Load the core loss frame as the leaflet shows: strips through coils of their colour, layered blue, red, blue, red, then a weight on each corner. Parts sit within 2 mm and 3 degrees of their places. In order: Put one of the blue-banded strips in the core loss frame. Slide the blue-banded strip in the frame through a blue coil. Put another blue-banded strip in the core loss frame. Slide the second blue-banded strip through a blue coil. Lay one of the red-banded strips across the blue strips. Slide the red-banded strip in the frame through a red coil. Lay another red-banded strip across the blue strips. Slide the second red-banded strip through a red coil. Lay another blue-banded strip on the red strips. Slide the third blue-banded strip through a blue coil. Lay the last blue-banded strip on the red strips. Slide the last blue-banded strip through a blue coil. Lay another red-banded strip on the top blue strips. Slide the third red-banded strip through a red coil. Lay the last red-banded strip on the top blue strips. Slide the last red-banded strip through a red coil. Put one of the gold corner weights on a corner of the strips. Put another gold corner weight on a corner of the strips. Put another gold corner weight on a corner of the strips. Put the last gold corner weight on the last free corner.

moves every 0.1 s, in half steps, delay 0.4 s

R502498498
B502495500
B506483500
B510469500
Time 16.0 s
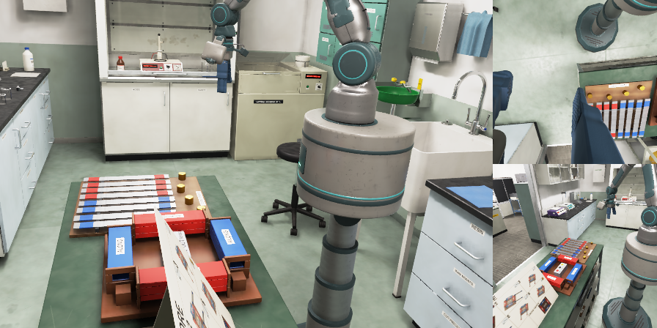C521 R487580633500600500487500401090e550450602

B514457501
B517451501
B517452501
R503496496 B514460500
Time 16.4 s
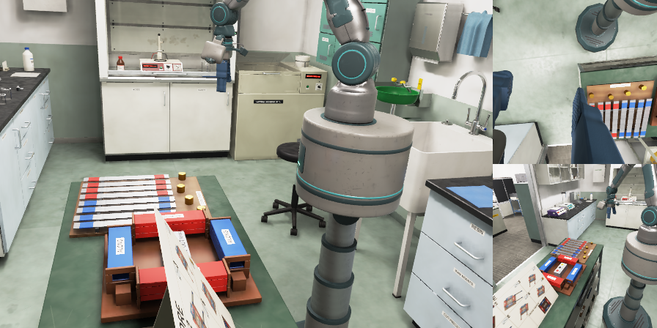C521 R486580636500600501487501401090e549450605

B509473500
hold
hold
hold
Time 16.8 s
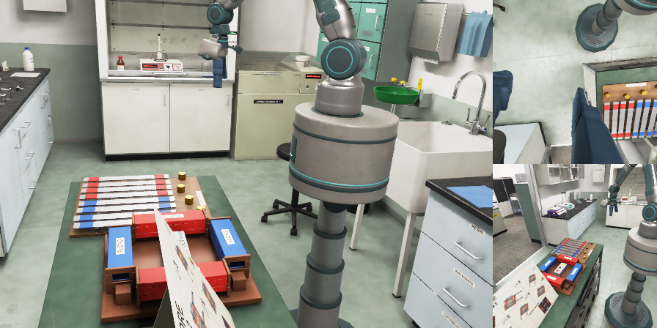C521 R481580659500600500488500401090e545450625

hold
hold
hold
hold
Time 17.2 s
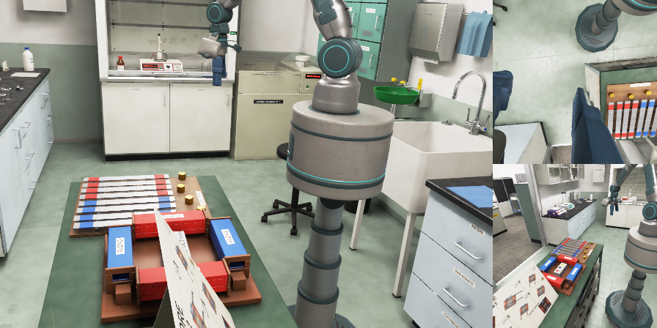C521 R481580662500600500488500401090e544450631

hold
E499503
E494520
E486549
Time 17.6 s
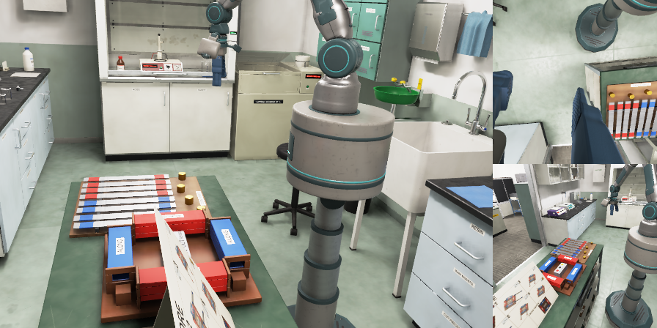C521 R481580663500600500487500401090e543450631

E476584
E468614
E462632
E461635
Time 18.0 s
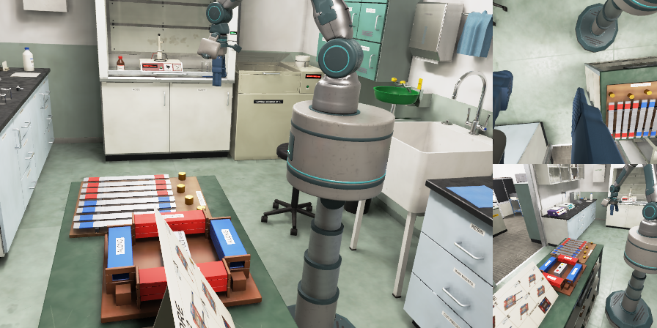C521 R481580662500600500488500401090e543450631

E464623
E472597
E482562
hold
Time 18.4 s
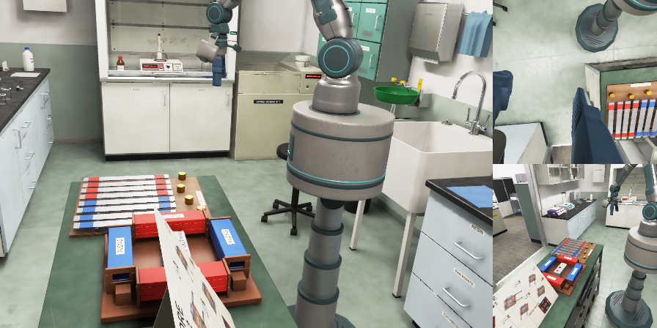C521 R481580662500600500488500401090e543450631

hold
hold
hold
hold
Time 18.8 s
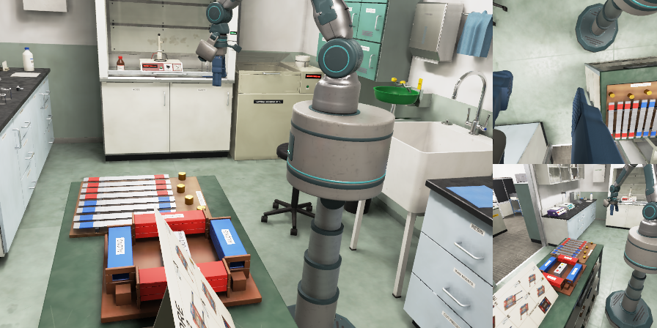C521 R481580662500600500488500401090e543450631

hold
R502498498
R497502494
R484510486500498504500
R465522474503496510500
R446534456504494514500
R429548439504492518500
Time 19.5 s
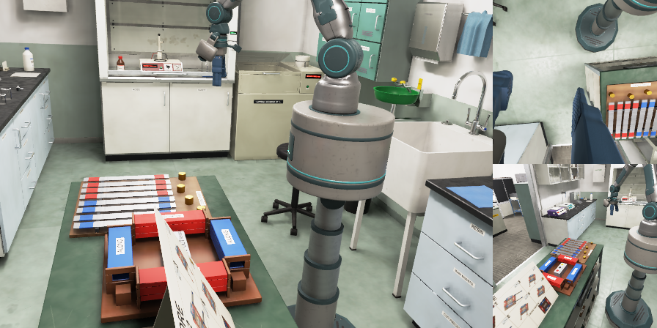C521 R481580662500600500488500401090e543450631

R416558421506488522500
R410566400506488526500
R409568380503486530500
R412570365500486534500
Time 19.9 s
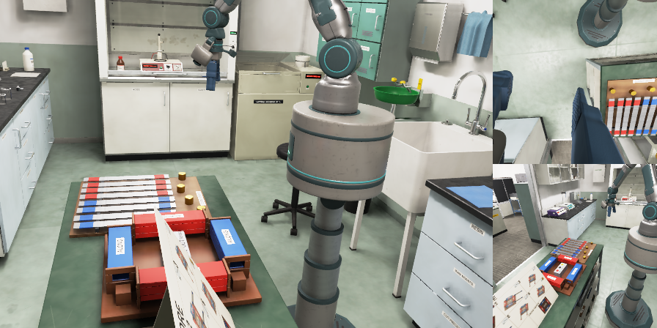C521 R474585657495600501490501401090e539452630

R421570351499486536500
R433568341498484538500
R448564332497484538500
R465556327494486536500
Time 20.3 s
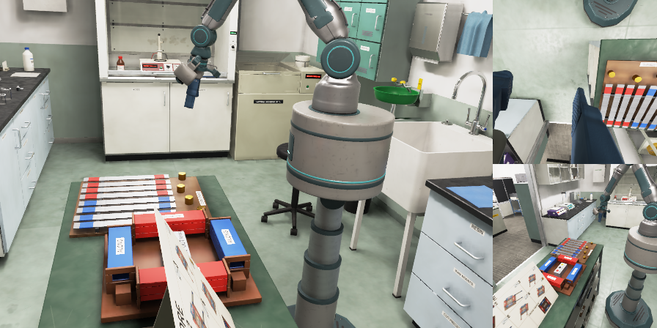C521 R457597641481598504497504400090e525460623

R483548336493484535500
R499542352490484533500
R511534367490484529500
R517526387490486524500
